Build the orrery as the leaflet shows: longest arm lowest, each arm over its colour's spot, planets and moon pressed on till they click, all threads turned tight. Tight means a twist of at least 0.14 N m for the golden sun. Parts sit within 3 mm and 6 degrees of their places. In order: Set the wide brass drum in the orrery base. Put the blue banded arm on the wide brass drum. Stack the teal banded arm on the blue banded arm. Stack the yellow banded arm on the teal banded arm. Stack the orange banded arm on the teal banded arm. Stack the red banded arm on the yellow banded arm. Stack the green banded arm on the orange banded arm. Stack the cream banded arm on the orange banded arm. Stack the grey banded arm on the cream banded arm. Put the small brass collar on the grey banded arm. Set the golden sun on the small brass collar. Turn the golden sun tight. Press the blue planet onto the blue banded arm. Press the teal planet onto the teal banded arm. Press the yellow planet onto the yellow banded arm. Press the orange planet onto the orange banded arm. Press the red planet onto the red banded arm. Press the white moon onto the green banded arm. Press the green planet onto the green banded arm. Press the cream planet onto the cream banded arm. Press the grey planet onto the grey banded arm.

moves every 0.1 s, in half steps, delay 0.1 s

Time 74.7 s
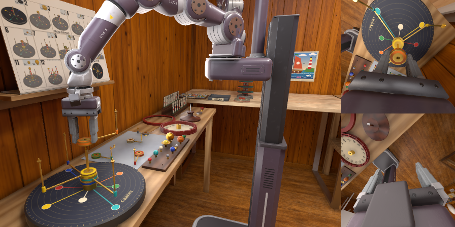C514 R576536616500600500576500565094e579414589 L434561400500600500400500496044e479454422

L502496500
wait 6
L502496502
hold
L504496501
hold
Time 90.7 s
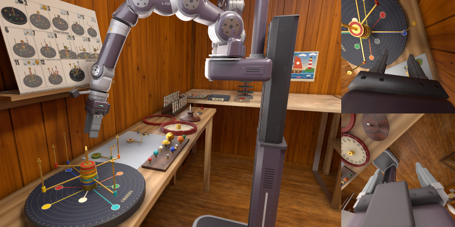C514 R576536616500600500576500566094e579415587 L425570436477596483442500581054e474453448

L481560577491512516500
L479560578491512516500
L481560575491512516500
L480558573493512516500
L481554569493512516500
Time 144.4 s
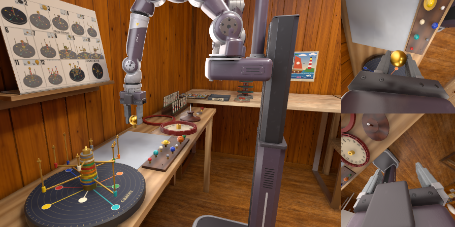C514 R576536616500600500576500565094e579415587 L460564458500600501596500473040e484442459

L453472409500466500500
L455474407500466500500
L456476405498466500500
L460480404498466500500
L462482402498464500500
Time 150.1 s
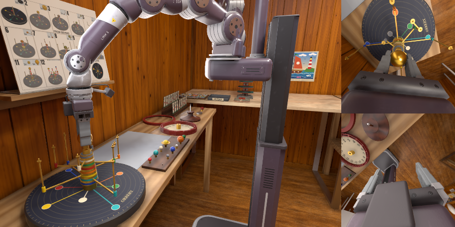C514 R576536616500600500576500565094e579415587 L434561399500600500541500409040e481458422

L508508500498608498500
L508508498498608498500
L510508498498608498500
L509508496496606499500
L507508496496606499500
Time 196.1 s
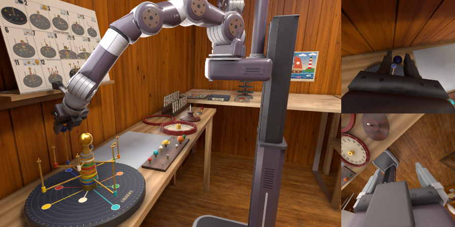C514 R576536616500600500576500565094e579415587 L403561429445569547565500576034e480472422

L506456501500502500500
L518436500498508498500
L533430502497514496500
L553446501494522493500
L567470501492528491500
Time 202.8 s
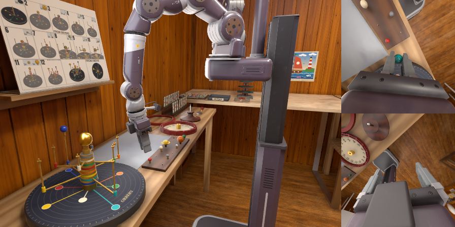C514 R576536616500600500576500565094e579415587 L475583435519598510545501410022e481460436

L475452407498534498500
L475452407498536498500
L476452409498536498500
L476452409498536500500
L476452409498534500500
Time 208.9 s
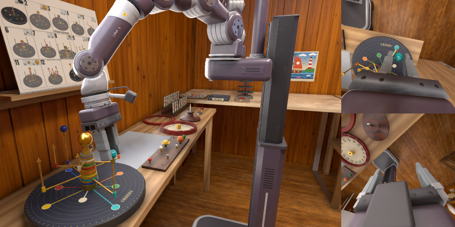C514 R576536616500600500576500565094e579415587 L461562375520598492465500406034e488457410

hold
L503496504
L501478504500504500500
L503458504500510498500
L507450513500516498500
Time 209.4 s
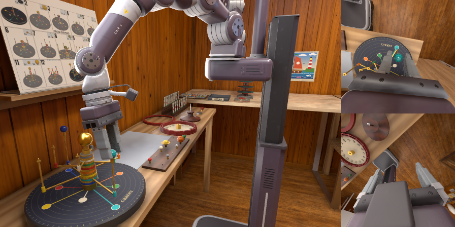C514 R576536616500600500576500565094e579415587 L461559375520598492463500407034e489456410

L510452529500520498503
L515472546499524496500
L521496561499526496500
L524516577497530496500
L526528589497532495503
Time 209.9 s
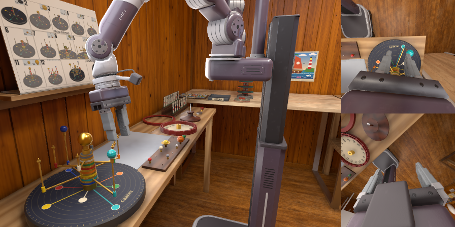C514 R576536616500600501576500565094e579415587 L464553387519597486444499417037e490444417

L527534593497534496500
L529536592497534496500
L529536592499534496500
L527536593499534496503
L529536592498532498500
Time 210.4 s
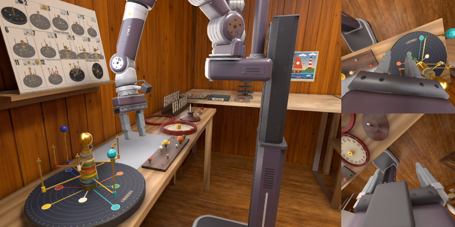C514 R576536616500600500576500565094e579415587 L471562412517596477420500440043e487443432

L528536590498532498500
L528536590498534498500
L526536591498534498504
L526534591498534498500
L526536591498532498500
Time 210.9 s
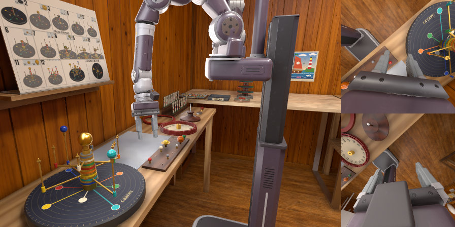C514 R576536616500600500576500565094e579415587 L479572437510594469405500468047e487449453

L525536593496532499500
L525536593496534499504
L524536591498534500500
L524536591498534500500
L523536591498534500500
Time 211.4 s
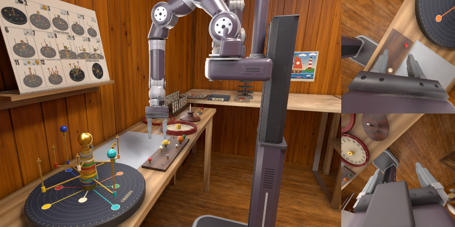C514 R576536616500600500576500565094e579415587 L485582462500593463400500499051e493459477

L524536591498532500503
L524536591498532500500
L521532585498530500500
L516526568498524500500
L510518549500518500500
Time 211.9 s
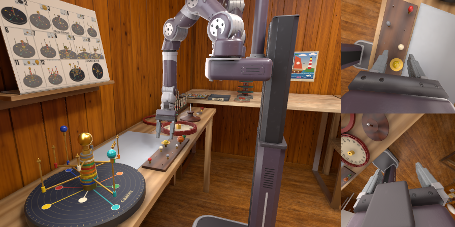C514 R576536616500600500576500565094e579415587 L492592486488591460404500529054e504469500

L505510525
hold
hold
hold
hold
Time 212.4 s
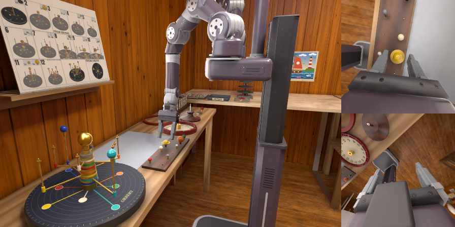C514 R576536616500600500576500565094e579415587 L493594491486591461406500534054e507472505

hold
hold
L499500494
hold
hold
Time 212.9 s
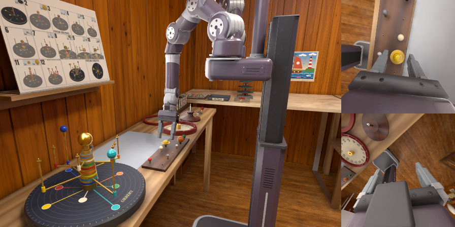C514 R576536616500600500576500565094e579415587 L492594490486591461406500534054e507472505

hold
hold
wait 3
L502514498500502500500
L501528496
L500532498
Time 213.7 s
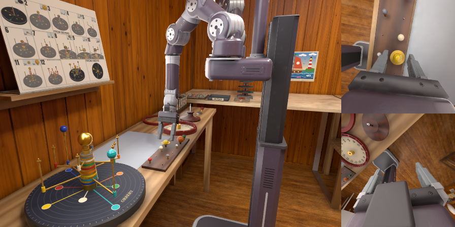C514 R576536616500600500576500565094e579415587 L493596490486591461406500535054e507474505

L500530498
L500520498
L500508498
hold
L502500498
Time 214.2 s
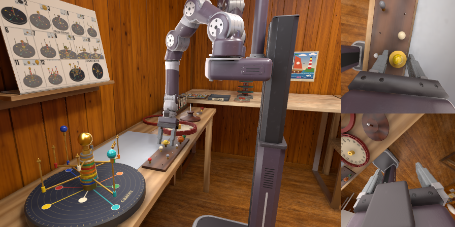C514 R576536616500600500576500565094e579415587 L492602490486591461406500535054e507480505

hold
L502498498500500502460
L500498498500500502460
L500500500500500500460
L502500498500500500490
L502496498502500500490
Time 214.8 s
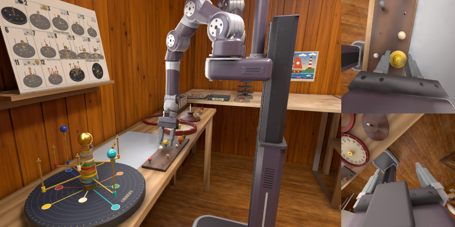C514 R576536616500600500576500565094e579415587 L492602490485591461406500535042e507480505

L502486498502500500490
L499472494
L491466477500502500500
L481464459
L473456438498502500500
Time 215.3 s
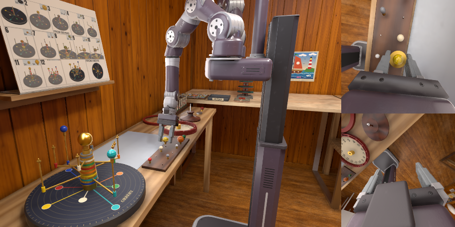C514 R576536616500600500576500565094e579415587 L491597488485591463407499536041e506475503

L467448425498502500500
L463444418498504500500
L463442416
L463442416498502500500
L463442416498502500500
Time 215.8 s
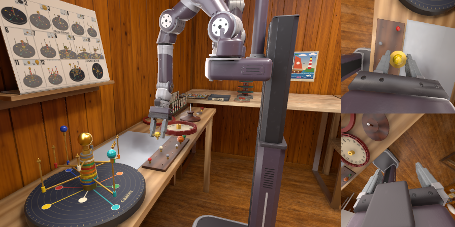C514 R576536616500600500576500565094e579415587 L482583469485592463408500538041e500462486

L461444416496504501500
L459446417
L457446417498504500500
L452448416
L450450416498502500500
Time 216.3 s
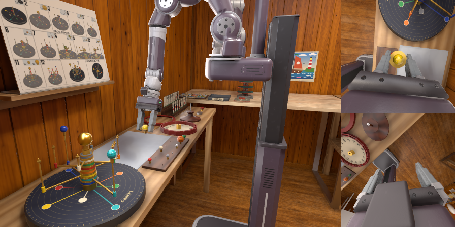C514 R576536616500600500576500565094e579415587 L471568448483592463409500541041e497448466

L447452419498504502500
L445456419498504502500
L443458418498504500500
L439460419498504500500
L435464421498504500500
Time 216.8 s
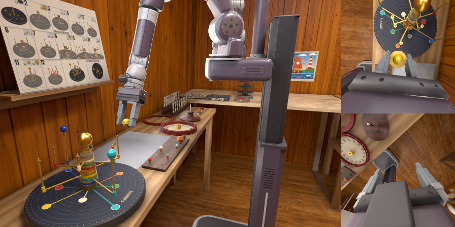C514 R576536616500600500576500565094e579415587 L457556426482592464410500544041e493439449

L431468422
L429470422498504502500
L428472425498504502500
L428474425498504500500
L426476425498504500500
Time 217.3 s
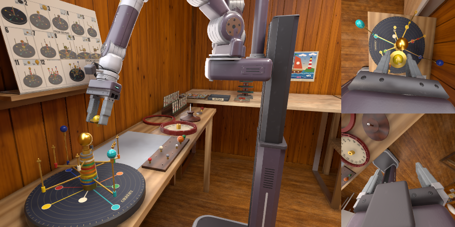C514 R576536616500600500576500565094e579415587 L439548405481591464412500547041e485436436

L426478427498504502500
L431490432498504502500
L439506439
L454530454500502502500
L469548469
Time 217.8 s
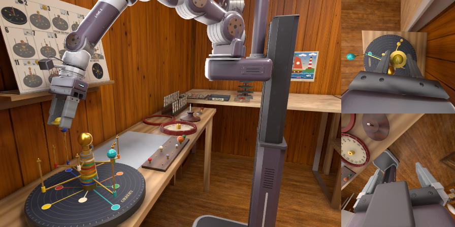C514 R576536616500600500576500565094e579415587 L421546386480591465413501549041e479446427

L483554485498502502500
L493548495
L500528502
L503508504
hold
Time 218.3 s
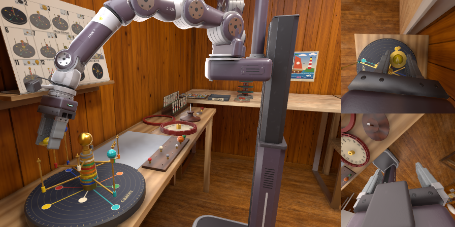C514 R576536616500600500576500565094e579415587 L416558381479591465414500550041e477460424

hold
hold
hold
hold
L502498502
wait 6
L496500489
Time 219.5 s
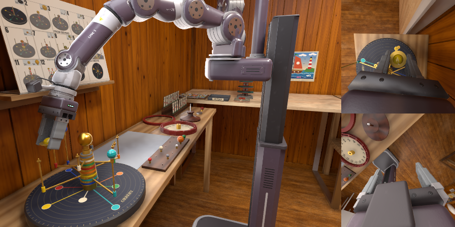C514 R576536616500600500576500565094e579415587 L416558382479591465414500551041e476460424

L489502476
L488504470
L486504470
L489506478
L496506489
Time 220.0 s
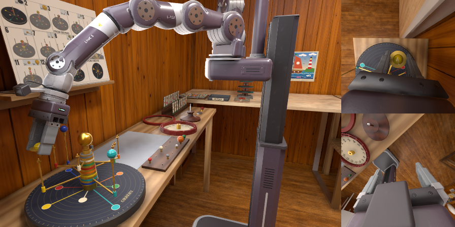C514 R576536616500600500576500565094e579415587 L412560376480591465414500550041e476467421

L502508498
L502510500
L499512496504500497500
L497514495507500494500
L499516496505500495500
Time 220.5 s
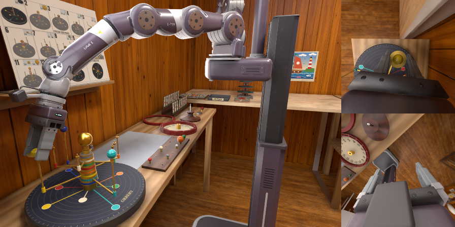C514 R576536616500600500576500565094e579415587 L412563374481592467414500550041e476474421

L502516498
L504516499502500498500
L504520501
L504524501
L504526501
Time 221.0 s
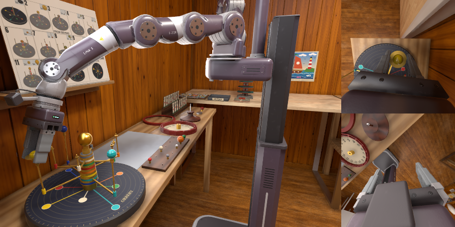C514 R576536616500600500576500565094e579415587 L411564374482593468414500550041e477481420

L504526501
hold
hold
L504526501
L504528501
L504530501
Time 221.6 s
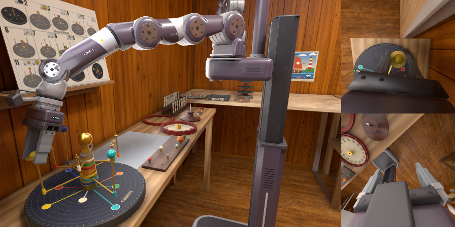C514 R577536616500600500576500565094e579415587 L411564374482593468414501550041e477483420

L504532501
hold
L506532501
hold
hold
L506520501
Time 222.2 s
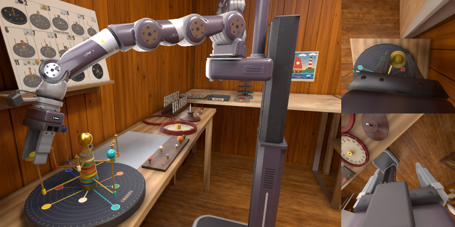C514 R577536616500600500576500565094e579415587 L411564374481593468414500551041e477484420

L506508501502500498500
L506498501500500500500
L507490503496500501500
L509484504493500504500
L510480508493500506500
